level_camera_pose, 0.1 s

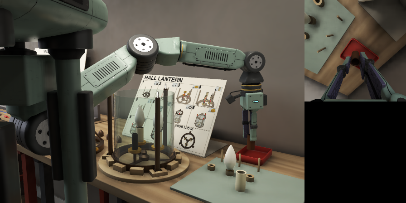R 340 274 911, 7 100 0, 3 0 100, 24. Base. Camera 367, 0 18 98, 100 0 0
R585569478507600500503500600024 B500500500

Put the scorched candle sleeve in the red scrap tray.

R585571477507600500504500600021
